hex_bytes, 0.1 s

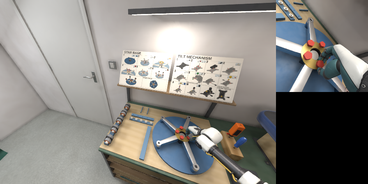R 384 702 399, -1 100 0, -4 0 100, 20, tips 12 30 124, 24 66 125, 6 65 124, -10 42 56, -22 42 51. Base. Head -13 35. Camera 817, 0 58 82, 100 0 0

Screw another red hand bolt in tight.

7FC8038008017F7A41F438088187F87FF7EB7FE8007F1800800800800800800800800800800800800
